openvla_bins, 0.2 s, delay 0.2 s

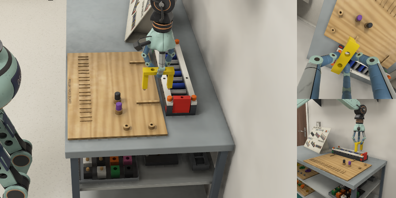R 31 -97 1571, -6 78 62, -13 -63 77, 26, tips 0 -26 147, 15 10 145, -16 10 145. Base. Camera 1951, 6 -77 -63

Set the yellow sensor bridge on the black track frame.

146 112 157 128 129 127 15 128 128 128 128 128 128 128 128 128 128 128 128
